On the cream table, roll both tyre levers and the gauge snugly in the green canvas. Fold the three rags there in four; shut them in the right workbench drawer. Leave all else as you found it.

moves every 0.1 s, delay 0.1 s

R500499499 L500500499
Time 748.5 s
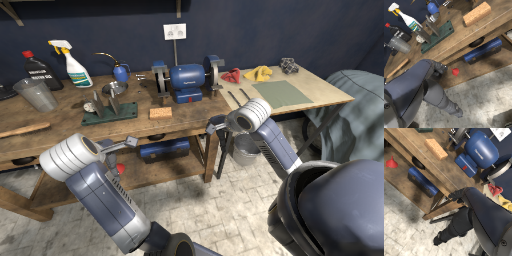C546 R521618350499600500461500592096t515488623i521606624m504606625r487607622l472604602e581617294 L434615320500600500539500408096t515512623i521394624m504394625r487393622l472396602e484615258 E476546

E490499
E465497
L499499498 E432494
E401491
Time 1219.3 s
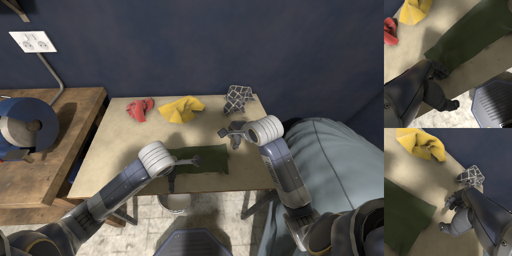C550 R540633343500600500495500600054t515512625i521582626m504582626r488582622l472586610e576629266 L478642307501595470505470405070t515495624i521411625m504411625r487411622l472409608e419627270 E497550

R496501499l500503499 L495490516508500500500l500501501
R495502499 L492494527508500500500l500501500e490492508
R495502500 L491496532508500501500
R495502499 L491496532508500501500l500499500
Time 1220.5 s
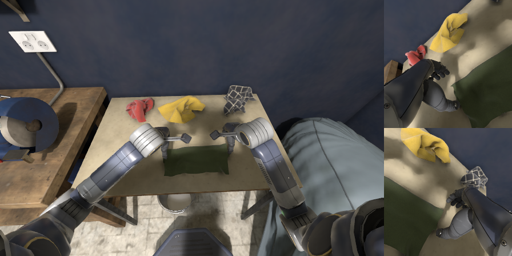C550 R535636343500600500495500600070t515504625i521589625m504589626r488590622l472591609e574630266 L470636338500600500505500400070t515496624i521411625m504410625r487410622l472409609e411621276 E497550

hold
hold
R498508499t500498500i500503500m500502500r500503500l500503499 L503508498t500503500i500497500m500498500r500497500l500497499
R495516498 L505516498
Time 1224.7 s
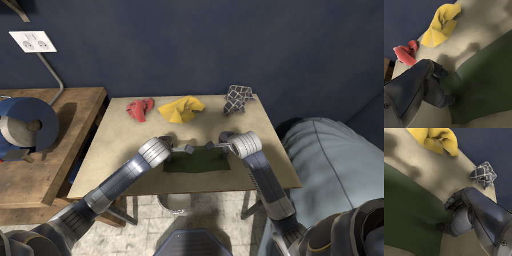C550 R532649343500600500495500600033t515519625i521569626m504566625r488565622l472562609e567634256 L473650338500600500505500400032t515479625i521432626m504433625r488436622l472429610e413626269 E497550

R500500499t500507500i500493500m500495500r500495500l501495500 L500501499t500494500i500507499m500505500r500505500l500505500
Rt501508499i500493499m500495500r500495500l500495500 Lt500494500i500508499m500505500r500505500l500505500
Rt501508499i500492499m500495500r500495500l500495500 Lt500494500i500508499m500505500r500505500l500506500
Rt500507500i500492500m500495500r500495500l500495500 Lt500493500m500505500r500505500l500506500
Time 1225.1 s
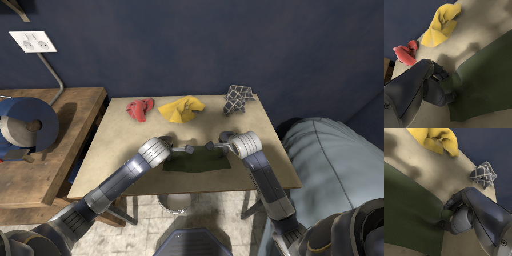C550 R532649343500600500495500600019t515527624i521561626m504560626r488558622l472555609e567634256 L473649338500600500505500400019t514474625i521440626m504440625r488443622l472437610e413626269 E497550

Rt500506500i500494500m500494500r500495500l500495500 L500500500t501493500i500506500m500505500r500505500l500506500
Rt500506500i500493500m500494500r500495500l500495500 Lt501492499i500506500m500505500r500505500l500506500
R500500500t500508500i500491499m500494500r500494500l500496500 Lt500491499i500507500m500505500r500506500l501506500
Rt500508499i500491499m500494499r500494500 L500501499t500491499i500508499m500505500r500506500l501506500
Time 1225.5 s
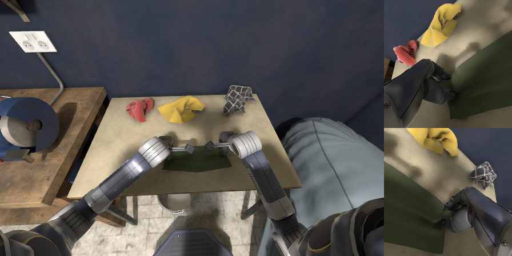C550 R532649343500600500495500600008t514531625i521555627m504554626r488551622l472549609e567634256 L473649338500600500505500400010t514469625i521444627m504445626r487449622l472444610e413625269 E497550

Rt501509499i500491498m500493499r500495500 Lt500494499i500509498m500506499r500505500l500506500
Rt501507499i499495499m500498499 Lt501497499i500506498m500506499l500506499
Rt501512497i499493498m500497498 L500501499i499504499m500506499
Rt502517496i499491497m501495498 Lt501493498i499505498m500501499
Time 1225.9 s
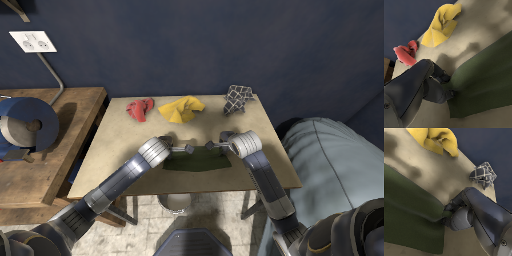C550 R532649343500600500495500600005t514532626i522552626m504552626r488547622l472549609e568634257 L473649338500600500505500400007t514470625i521446627m504449626r487453622l472451609e413626269 E497550

Rt502518495i499490497m501494498 Lt501488498i499508498m500501499l500501500
Lt502484496i499510497m500502498
Rm500494497 Lt502483496
Li499510496m500504498
Rt502517495
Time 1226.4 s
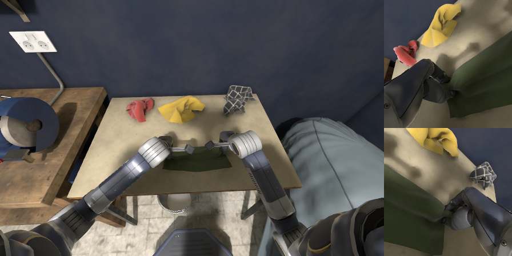C550 R532649343500600500495500600004t514533626i522552626m504552627r488547622l472549609e568634257 L473649338500600500505500400005t514468625i521447626m504448626r487453622l472451609e413626269 E497550

R500500499 Lt503483495
Lm501505498
R500501499 Li499510497
hold
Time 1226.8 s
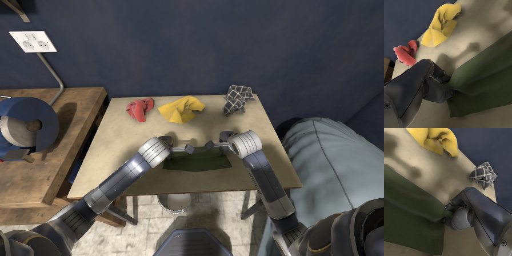C550 R532649343500600500495500600004t514533626i522552626m504552627r488547622l472549609e568634257 L473649337500600500505500400005t514467625i521447626m504448626r487453622l472451609e413626269 E497550

hold
hold
hold
hold
hold
hold
hold
R500500499
hold
hold
R500501499
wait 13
Rt503520494i498488496m501493497 Lt503481494i500511496m500506497
Rt504531488i498483493m501490495 Lt504470489i499516493m500509496
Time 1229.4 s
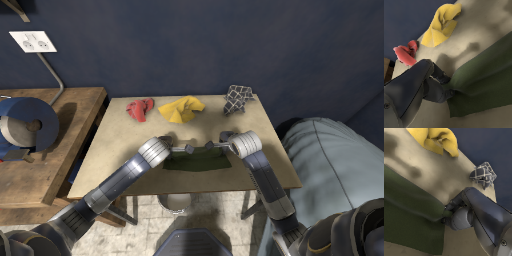C550 R532649343500600500495500600004t514533626i522552626m504552627r488547622l472549609e567634256 L473649338500600500505500400005t514467625i521448626m504448626r487453622l472451609e413626269 E497550

Rt506539482i497478490m501488494 Lt506462482i498521490m500511494
hold
Rt507539481m502487493
L500500500
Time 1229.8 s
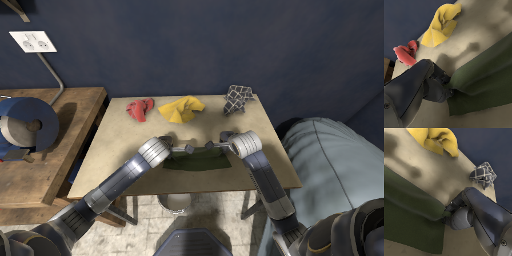C550 R532649343500600500495500600001t514534625i522549625m504552627r488547622l472549609e567634257 L473649338500600500505500400002t513465625i521448626m502448626r487453622l472451609e413626269 E497550

R500502500 Lt506464483i498522490m503512494
hold
hold
Lt506463483
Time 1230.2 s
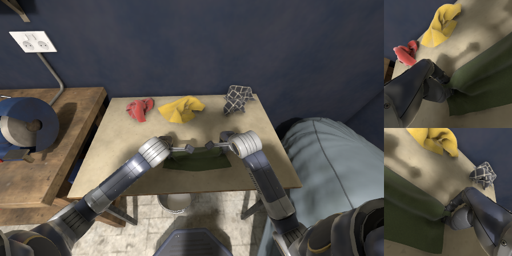C550 R532649343500600500495500600001t514535625i522549625m508553627r488547622l472549609e568634257 L473649338500600500505500400002t513465625i521449626m505447626r487453622l472451609e413625269 E497550

R500501499
R500499499 L500498499
R500497499 L500496499t506463482
R499496499 L500494499
R499494499 L500493499
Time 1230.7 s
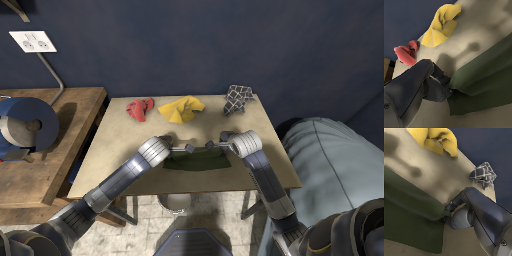C550 R532648342500600500495500600001t514535625i522549625m508553627r488547622l472549609e568634257 L473648337500600499505499400002t513465625i521449626m505447627r487453622l472451609e413625269 E497550

R500493499 L500493499
R500494499 L500493499
R500494498 L500493499
R500494498 L500493499
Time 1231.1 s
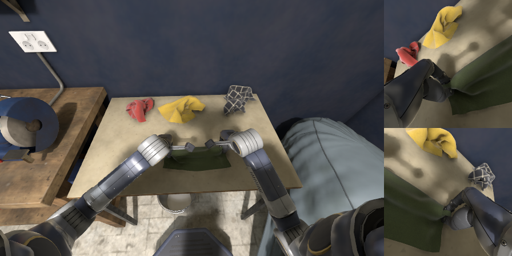C550 R532646342500600500495500600001t514535625i522549625m508552627r488547622l472549609e569633258 L473646337500600500505500400002t513465625i521448626m505447627r487453622l472451609e413625271 E497550

R500494499 L500493499
R500494499 L500493499
hold
R500497499
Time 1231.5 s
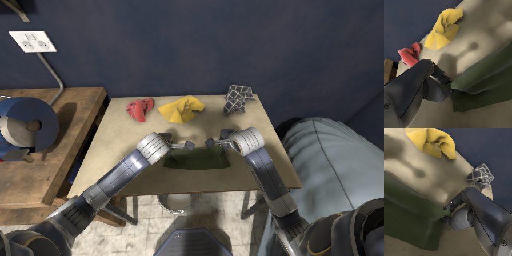C550 R531644342500600500495500600001t514535625i522549625m508552627r488547622l472549609e570633260 L473643337500600500505500400002t513465625i521448626m505447626r487453622l472451609e413624272 E497550

L500499499
hold
hold
R501496500 L500496500
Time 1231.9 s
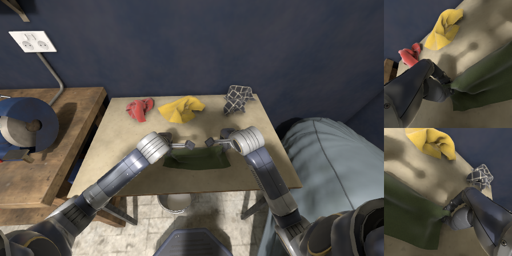C550 R531644342500600500495500600001t514535625i522549625m508552627r488547622l472549609e570633260 L473643337500600500505500400002t513465625i521448626m505447626r487453622l472451609e413624272 E497550

R501492501 L501492501
R501491501 L501491502
R501491501 L501491502
R501491501 L501491502
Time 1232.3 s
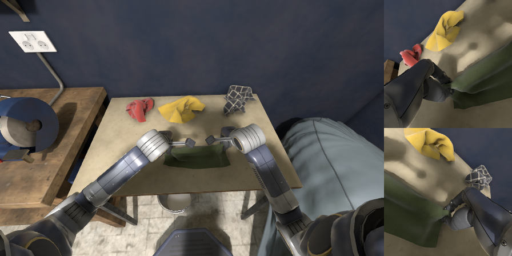C550 R532641343500600500495500600001t514535625i522549625m508552627r488547622l472549609e572631263 L473640338500600500505500400002t513465625i521448626m505447626r487453622l472451609e413623275 E497550

R501490501 L501491502
R501491501 L501491502
R501492501 L500491502
R501494500
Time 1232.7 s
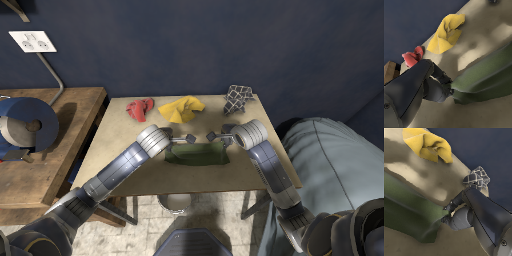C550 R532637344500600500495500600001t514535625i522549625m508552627r488547622l472549609e573630267 L474637340500600500505500400002t513465625i521448626m505447626r487453622l472451609e414621278 E497550

L500498499
hold
hold
hold
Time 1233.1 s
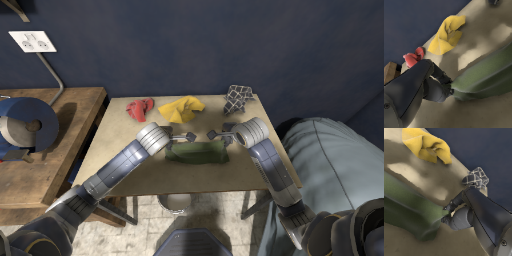C550 R532637344500600500495500600001t514535625i522549625m508552627r488547622l472549609e574630267 L474637340500600500505500400002t513465625i521448626m505447626r487453622l472451609e414621278 E497550

R504496502502500500500 L504495502502500500500
R508492504504500500500 L508492505503500500500
R510490505504500500500 L509491506504500500500
R509490506504500500500 L509491506504500500500e503493511
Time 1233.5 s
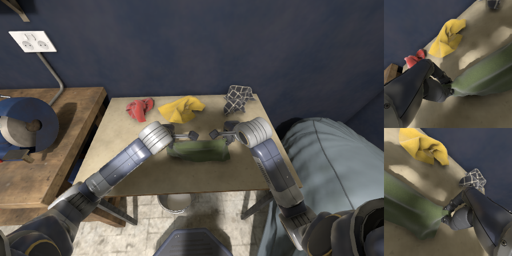C550 R535634346500600504495496600001t514535625i522549625m508552627r488547622l472549609e574630266 L477634342500600503505503400002t513464625i521448626m505447626r487453622l472451609e415620281 E497550

R509490506504500500500 L509490506505500500500e503493511
R510491506504500500500 L510491506505500500500e505494511
R513494507504500500500 L513494507504500500500
R517497508504500500500 L516497509504500500500
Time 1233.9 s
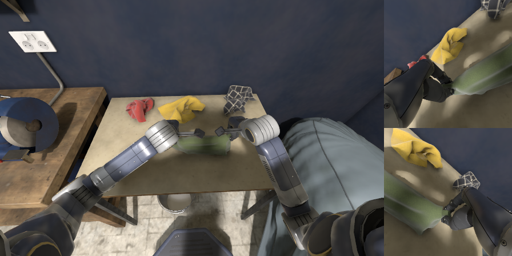C550 R540631349500600510495490599001t514535625i522549625m508552627r488547622l472549609e576629266 L482631345500600510505510401002t513464625i521448626m505447626r487453622l472451609e417617286 E497550

R518499509505500501500e504500491 L518499509505500500500
R518499509505500501500 L518499509505500500500
R518499509505500500500 L517499509505500500500
R518499510505500500500 L517499510505500500500
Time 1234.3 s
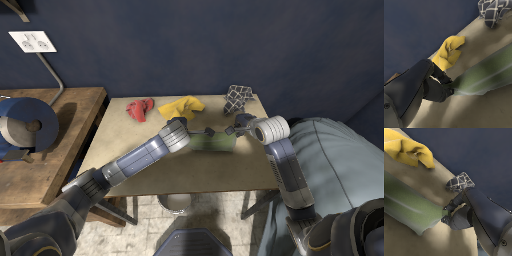C550 R549631355500598518495482598001t514535625i522549625m508553627r488547622l472549609e577630262 L490631351499598517505517402002t513464625i521448626m505447626r487453622l472451609e422616290 E497550

R517499510505500500500 L517498510505500500500
R517499509504500501500 L517498510505500500500
R518498509504500501500 L518499509504500500500
R518498509505500500500 L518499509504500500500e512493511
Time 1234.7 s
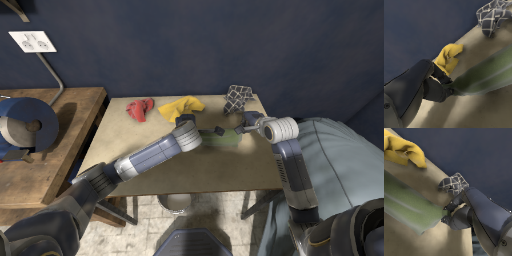C550 R557631360499597524495476597001t514535625i522549625m508553627r488547622l472549609e577630259 L498631356499597523505523403002t513464625i521448626m505447627r487453622l472451609e428614294 E497550

R518499509505500500500 L517499509505500500500e511492510
R517499509505500500500 L517499510505500500500
R517498509505500500500 L517498510505500500500
R517499509505500501500 L517498509505500500500
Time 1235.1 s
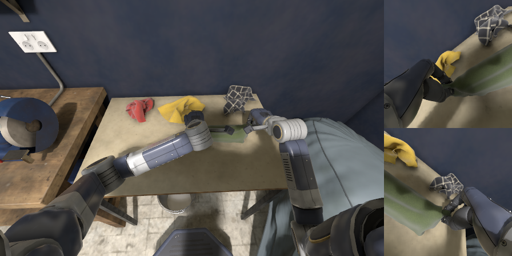C550 R564632364499596530495470595001t514535625i522549625m508553627r488547622l472549609e578630258 L505631360498596529505529405002t513464625i521448626m505447627r487453622l472451609e434611298 E497550

R518498510505500501500 L517499509505500500500
R517498510505500500500e508496500 L517499509505500500500
R517499509505500500500 L517498509505500499500
R517499509504500500500 L517499509505500500500
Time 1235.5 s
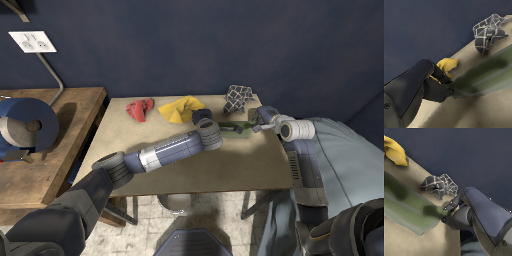C550 R573632369498593537495463593001t514535625i522549625m508553627r488547622l472549609e580629257 L514632366498593537505537407002t513464625i521448626m505447627r487453622l472451609e440609300 E497550

R517498509504501500500 L517499510505501500500
R517498509505500500500 L517498510504501500500
R517498509505500500500 L517498509504500500500
R517498509505500500500 L517499509505500500500
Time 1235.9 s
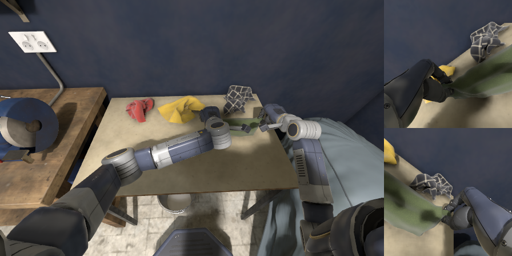C550 R581632374498590543495457590001t514535625i522549625m508553627r488547622l472549609e582628257 L522632371497591542504542410002t513464625i521448626m505447627r487453622l472451609e448606302 E497550

R517498509505500500500 L517499509505500499500e516491505
R516498509505500501500 L515499508505500499500
R509498505 L509498505
hold
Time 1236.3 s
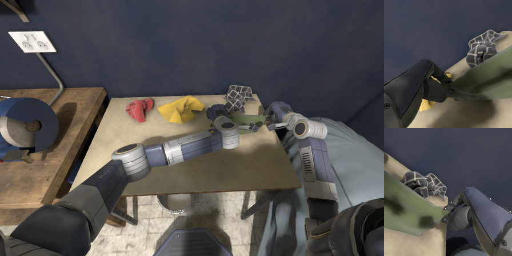C550 R586631377498588547496453588001t514535625i522549625m508553627r488547622l472549609e584626258 L528632374498588547504547412002t513464625i521448626m505447627r487453622l472451609e454603303 E497550

R499498498
hold
hold
hold
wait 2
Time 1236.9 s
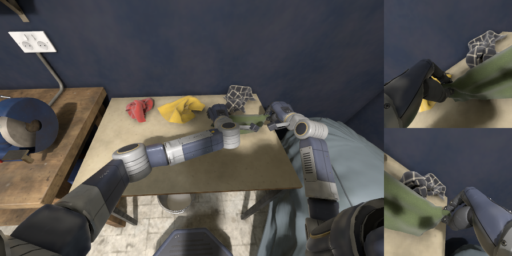C550 R586632377498588547496453588001t514535625i522549625m508553627r488547622l472549609e585626258 L528631374498588547505547412002t513464625i521448626m505447627r487453622l472451609e454603303 E497550

R498498499
R497497499 L498498498
hold
hold
L499498499
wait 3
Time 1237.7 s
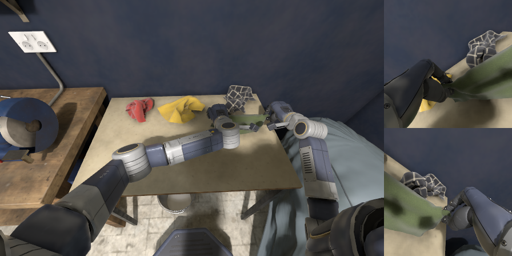C550 R586631377498588547496453588001t514535625i522549625m508553627r488547622l472549609e585626258 L528631374498588547504547412002t513464625i521448626m505447627r487453622l472451609e453603303 E497550

R499495497 L499494498
R500491497 L499490498
R500488497 L499489497
R500489496 L499490496500500501500
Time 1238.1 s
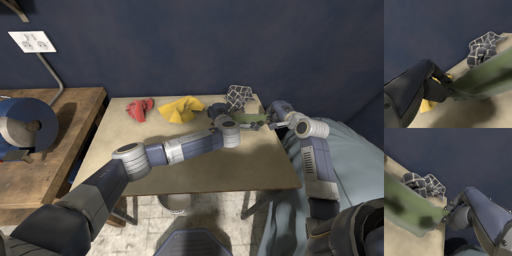C550 R586628377498588547496453588001t514535625i522549625m508553627r488547622l472549609e585626258 L528628374498588547504547412002t513464625i521448626m505447627r487453622l472451609e453603304 E497550

R500496491 L499496492
R500503486 L500502487
R500505483e494506487 L500506483
R500505483 L500506483
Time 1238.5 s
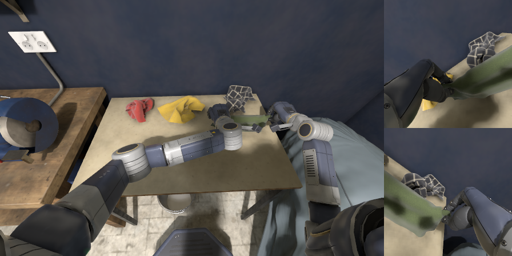C550 R586629372498588547496453588001t514535625i522549625m508553627r488547622l472549609e583628254 L528629369497588547504547412002t513464625i521448626m505447627r487453622l472451609e453604303 E497550

R500506484 L500506484
R500507486 L500506486
R500506486 L500507486
R500506486 L499506486
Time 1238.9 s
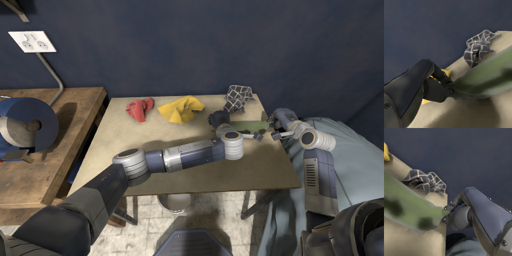C550 R587633366498588547496453588001t514535625i522549625m508553627r488547622l472549609e578631249 L528633363497588547504547412002t513464625i521448626m505447627r487453622l472451609e453607301 E497550

R500505486 L499506486e499503497
R500505486 L499506486e500502498
R500506486 L500506486
R500506486 L500506486
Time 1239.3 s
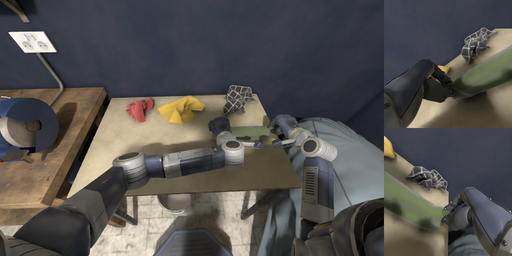C550 R587636360498588547496453588001t514535625i522549625m508553627r488547622l472549609e571633245 L528636358497588547504547412002t513464625i521448626m505447627r487453622l472451609e452609299 E497550

R500505486 L500505486
R500504485 L500503486
R500503485 L500503485
R500503486 L500504485
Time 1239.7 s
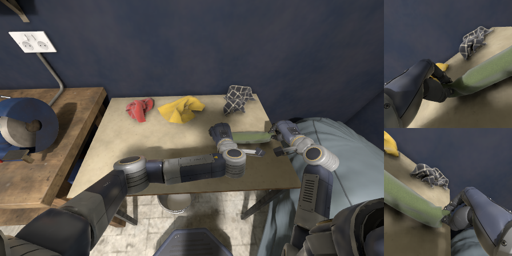C550 R587639354498588547496453588001t514535625i522549625m508553627r488547622l472549609e563636242 L529639351497588547504547412002t513464625i521448626m505447627r487453622l472451609e452612297 E497550

R500503486 L500504486
R500503487 L500503487
R500501491 L499501491
hold
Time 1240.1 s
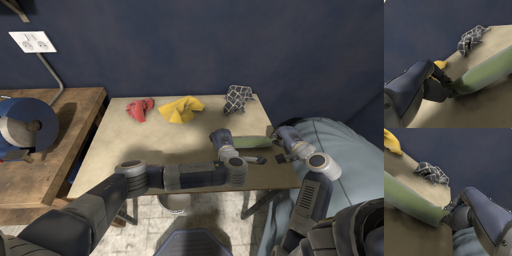C550 R588640350498588547496453588001t514535625i522549625m508553627r488547622l472549609e556637242 L529640347497588547504547412002t513464625i521448626m505447627r487453622l472451609e453613296 E497550

hold
hold
hold
R499501495500499500500e494501503 L500501495
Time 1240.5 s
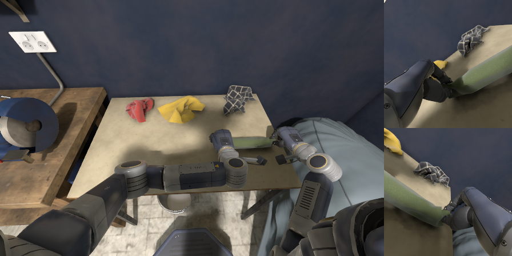C550 R588640350498588547496453588001t514535625i522549625m508553627r488547622l472549609e556637242 L529640347497588547504547412002t513464625i521448626m505447627r487453622l472451609e452613296 E497550

R499503492e487502503 L500503491
R498504491 L500505489500500499500
R499504490 L499505490
R500504490 L499505490
